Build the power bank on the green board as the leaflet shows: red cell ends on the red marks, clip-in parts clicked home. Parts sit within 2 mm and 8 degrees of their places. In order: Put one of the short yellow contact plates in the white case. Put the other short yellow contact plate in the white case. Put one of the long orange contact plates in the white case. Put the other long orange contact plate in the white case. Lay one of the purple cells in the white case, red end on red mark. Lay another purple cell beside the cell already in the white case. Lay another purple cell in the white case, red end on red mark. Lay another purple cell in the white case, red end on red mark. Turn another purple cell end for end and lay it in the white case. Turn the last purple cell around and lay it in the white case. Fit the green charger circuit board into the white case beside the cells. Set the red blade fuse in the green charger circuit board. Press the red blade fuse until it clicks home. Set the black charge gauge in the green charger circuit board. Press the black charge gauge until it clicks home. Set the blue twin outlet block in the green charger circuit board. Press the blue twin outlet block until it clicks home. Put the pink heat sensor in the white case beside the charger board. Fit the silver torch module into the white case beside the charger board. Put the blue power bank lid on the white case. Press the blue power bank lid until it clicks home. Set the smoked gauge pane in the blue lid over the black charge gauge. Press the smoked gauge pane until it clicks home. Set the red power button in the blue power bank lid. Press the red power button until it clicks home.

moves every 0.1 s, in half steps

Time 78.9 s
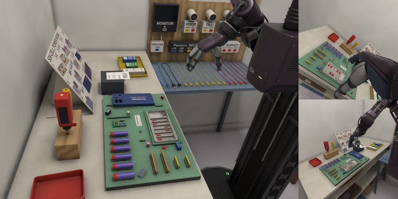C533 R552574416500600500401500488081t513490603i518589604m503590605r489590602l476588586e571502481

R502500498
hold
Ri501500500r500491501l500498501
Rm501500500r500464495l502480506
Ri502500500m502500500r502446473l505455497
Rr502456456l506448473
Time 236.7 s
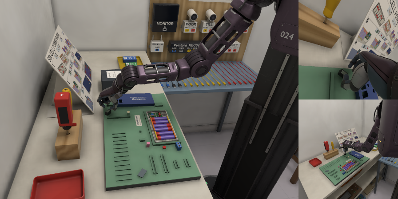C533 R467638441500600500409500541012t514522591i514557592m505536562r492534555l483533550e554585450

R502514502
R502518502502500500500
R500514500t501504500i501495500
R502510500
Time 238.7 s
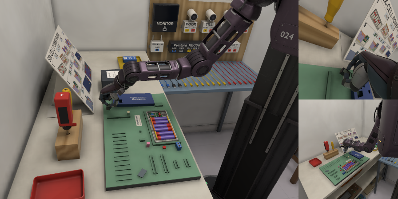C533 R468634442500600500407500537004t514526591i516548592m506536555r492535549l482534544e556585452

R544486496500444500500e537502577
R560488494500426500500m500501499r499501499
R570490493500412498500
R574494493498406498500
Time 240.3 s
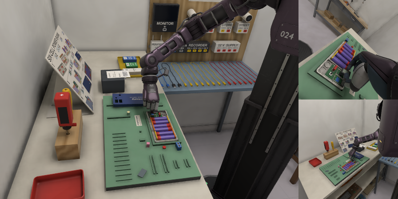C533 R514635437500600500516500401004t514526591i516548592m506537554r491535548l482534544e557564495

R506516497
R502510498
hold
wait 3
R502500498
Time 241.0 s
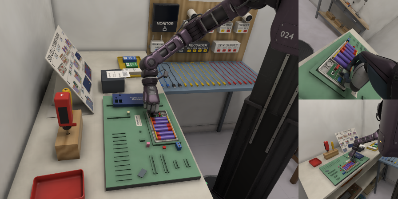C533 R515637437500600500518500402004t514526591i516548592m506537554r491535548l482534544e557565493

hold
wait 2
R497502494506508479500
R495508490510512459500
R493510491509510463500
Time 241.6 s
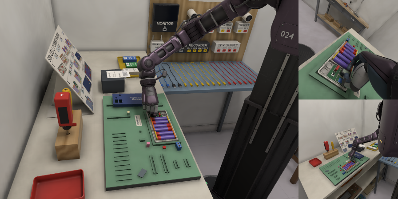C533 R515637437508600502515501401004t514526591i516548592m506537554r491535548l482534544e553566490

R497512494
R502510498
R504506500
hold
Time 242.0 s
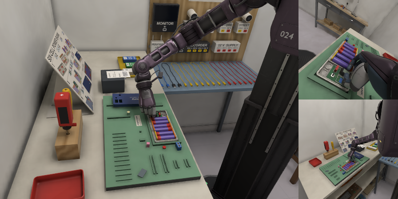C533 R515639436521598504513501401004t514526591i516548592m506537554r491535548l482534544e551567486

hold
hold
hold
hold
hold
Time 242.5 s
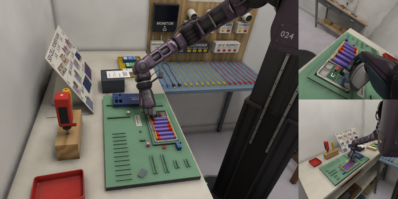C533 R515640436520598504513501401004t514526591i516548592m506537554r491535548l482534544e551567486

hold
R500502498
hold
hold
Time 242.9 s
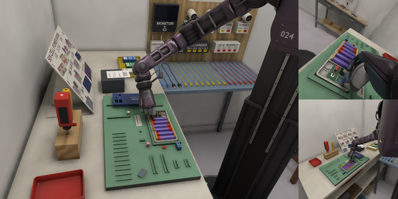C533 R515640436521598504513502401004t514526591i516548592m506537554r491535548l482534544e551567486

R502502498
hold
R504502500
R502502502
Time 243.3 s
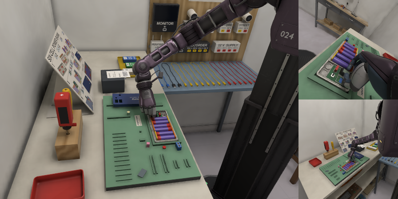C533 R515640436521598504513501401004t514525591i516548592m506537554r491535548l482534544e551567486

hold
R498502500
Rt502506497
R500502498
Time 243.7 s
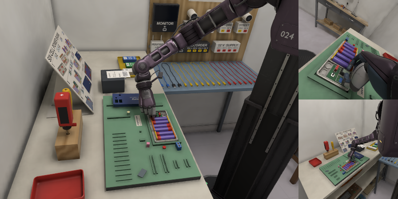C533 R515640436520598504513502401004t514526591i516548592m506537554r491535548l482534544e551567486

R502502498
hold
hold
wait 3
Rt500503499i500498499
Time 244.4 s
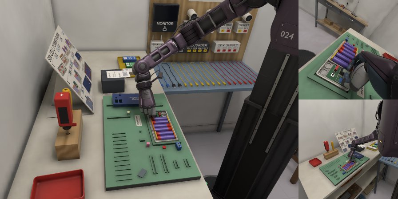C533 R514640436520598504513501401004t515526591i516548592m506537554r491535548l482534544e551567486

R502504500t499500500i500499500
Rt500498500i500502500
R502502498t500495501i500504500
R502500498t500496500
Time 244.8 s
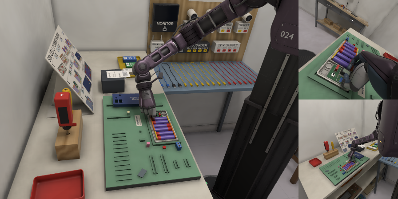C533 R515640436521598504513502401009t515522591i515550592m506537554r491535548l482534544e551568486

R502496498t500499500i499505500m500500501r500500501l500500501
R502492500t500502500m500499504r500500502l500500502
R502488500t500505500i500495500m500499508r500498507l500498506
R502490500t500505500i501495500
